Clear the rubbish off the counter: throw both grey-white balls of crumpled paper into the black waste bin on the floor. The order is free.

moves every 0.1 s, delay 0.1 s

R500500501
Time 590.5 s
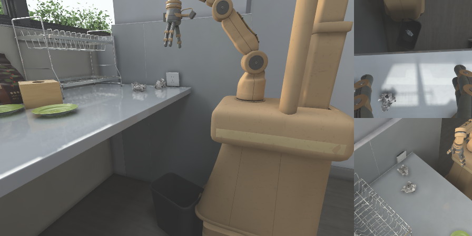C517 R498485456500600500464499407106t500437622i510562623m490562623e543456449

R498502504500500501500
R494504509501500502500
R490507515502501503500
R486510521503501505500
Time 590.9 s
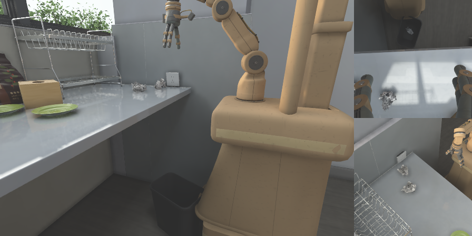C517 R496486458498600501464500407106t500437622i510562623m490562623e543456449

R482513525503501507500
R479515528504502509500
R478517530504502510500
R478518531504502510500
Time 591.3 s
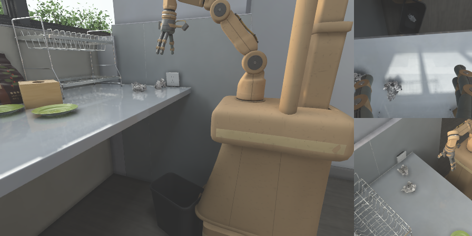C517 R488493469487599506461501408106t500437622i510562623m490562623e542457452

R478519531505502511500
R478519531505502511500
R479519530505502512500
R479520530505502512500
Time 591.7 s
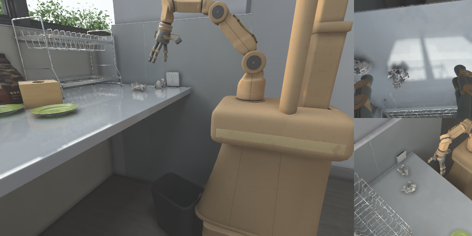C517 R478501482473595513459500409106t500437622i510562623m490562623e542458456

R480520529505502512500
R480520529505503513500
R481520528505503513500
R481521527505502513500
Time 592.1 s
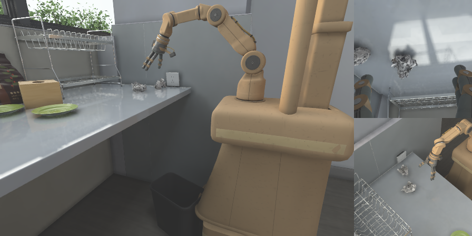C517 R469510495457588520455499411106t500437622i510562623m490562623e542460460

R483519525505502513500
R485517522505503512500
R487514517505502510500
R489510513504502508500
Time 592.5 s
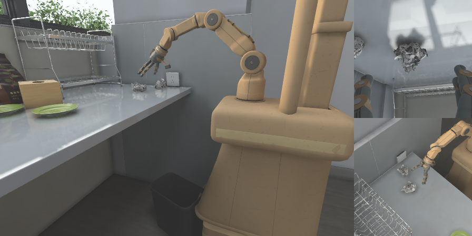C517 R462518505444578528452497412106t500437622i510562623m490562623e540463463

R492507510503501506500
R495505507502501504500
R497504504
hold
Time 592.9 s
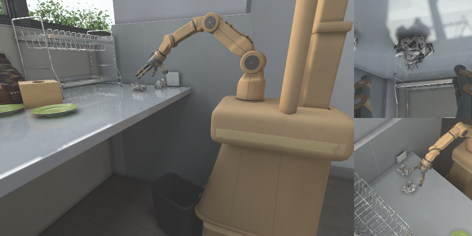C517 R459521509439572532451497413106t500437622i510562623m490562623e538465465

hold
R499502501
R491511505500500501500t500506500i500494500m500494500
R482522509t500512500i500489500m500489500
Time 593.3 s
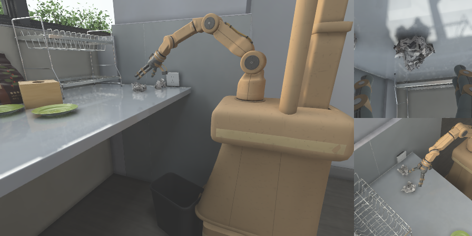C517 R458522509438572532451497413106t500437622i510562623m490562623e538466465

R479526510i500489500m500489500
R481523509t500510499i500490499m500490499
R486518507t500507499i500490499m500490499
R490513505t500506500i500489500m500489500
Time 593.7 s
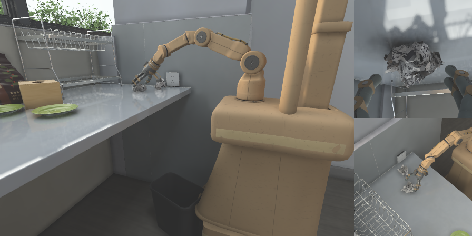C517 R449532513438572532451496413085t500450622i510549623m490549623e531478469

R494508504t500505500i500488500m500488500
R496505503t500506500i500487500m500487500
R498503502t500507500i500488500m500488500
R499502502t500508500i500488500m500488500
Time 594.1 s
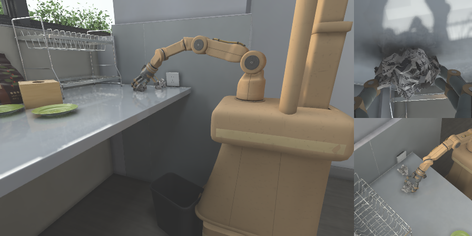C517 R447535514438572532451496413065t500456622i510536623m490535623e528485470

R499501502t500509500i500488500m500488500
R499501501t500510500i500488500m500488500
Rt500510500i500488500m500495500
R500501501t500498500i500501500m500495500
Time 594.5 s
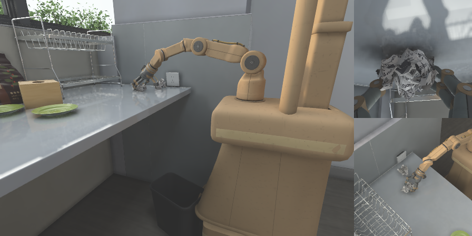C517 R446536514438571532451496413049t500463622i510528624m490522623e527487470

Rt500506500i500494499m500495499
Rt500519497i500485496m500486496
Rt500531492i500475492m500479492
R501500501t500531491i500475492m500478492
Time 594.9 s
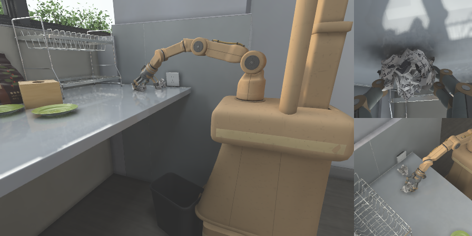C517 R446536514438571532451496413039t500468622i510525623m490517622e527487470

R504496499t500527490i500477492m500480492
R508489498499499498500i500480493m500482493
R515482495497499496500t500520492i500481494
R521477493495499495500t500517494i500484495m500486495
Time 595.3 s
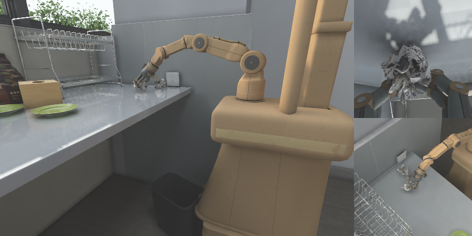C517 R449533513439573531451496413015t500481619i510514621m490507620e529484470

R530474490494499494500t500515495i500487496m500488496
R538474487493498493500t500512497i500489497m500490498
R544478485493498492500t500509498i500491498m500492498
R547484485493498491500t500507499i500493499m500494499
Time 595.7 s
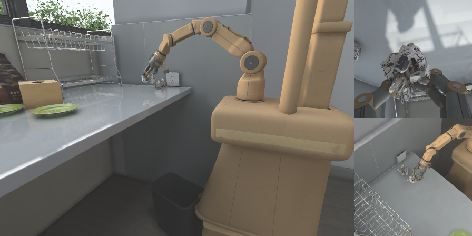C517 R463522508445580523453493412016t500480620i510513622m490507621e537469468

R542491487494499492500t500505499i500494499m500496499
R534496490495499493500t500504499i500495498m500497499
R521500495t500504499i500495498m500497499
R508501499498500498500t500504500i500496499m500498500
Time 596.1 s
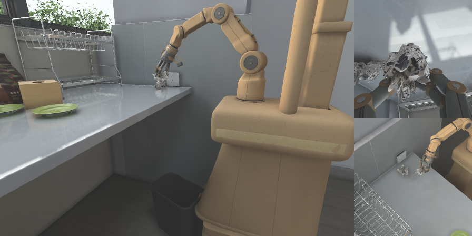C517 R479518502453587516453491412022t500476622i510515624m490508623e547457464

Rt500504500
R500500501500500499500i500496499
Rt500504499
Ri500496499m500498499
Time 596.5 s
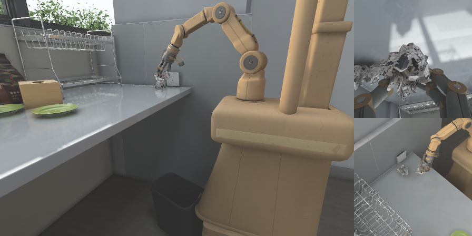C517 R480519502454588515453491412025t500474623i510516624m490509624e548457463

R501500500t500503499
R510500497498500498500
R522501493496500496500t500504499
R535504490495499493500t500506499i500495498m500497499
R544508487494499491500t500507499i500494498m500496499
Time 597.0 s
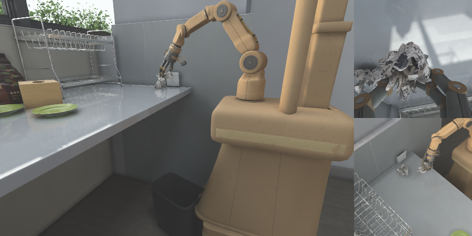C517 R485519500457589513453489412026t500473622i510517624m490509623e551455462

R547513484494499491500
R547517483493499491500
R544524484493498490500
R540530485492498489500t500505499i500495499m500497499
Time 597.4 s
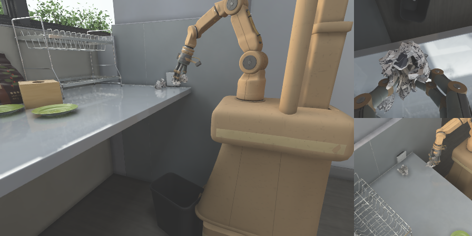C517 R504524493467594504453487413024t500474622i510516624m490509623e559450458

R533537487492498489500t500504499i500496499m500498499
R526544491492498490500
R518549494493498491500t500503499i500496499
R511551497494497491500t500504499
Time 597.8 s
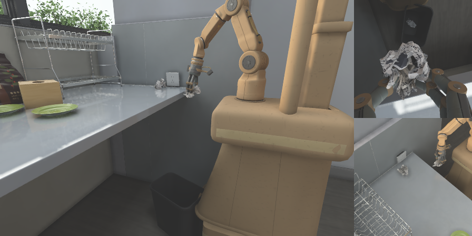C517 R519540487481598492454484413025t500474622i510517624m490509623e559451462

R507552498495497493500t500506499i500495498m500497499
R503552499496498495500t500508499i500493498m500496499
R502552498497498496500m500495498
R501552498498498496500
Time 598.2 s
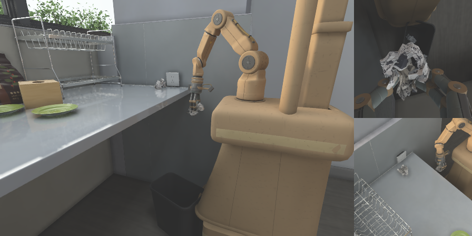C517 R523563486492598483455481413025t500474622i510516624m490509623e548463473

R500552497498498497500t500505499i500495499m500497499
R500552496499498497500
R500552494500498498500t500504499i500496499m500498499
R499551493501498498500t500503499m500498499
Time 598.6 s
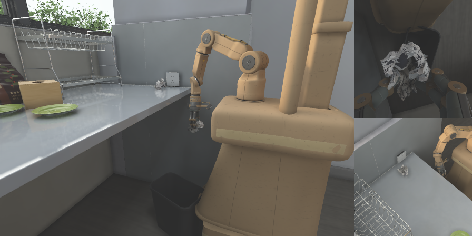C517 R523586484498598480457481412024t500474622i510516624m490509623e539481481

R497551491501498498500i500496499
R495550489502497498500
R490549487504496499500t500506499i500494498m500496499
R484547486505495501500t500508499i500493498
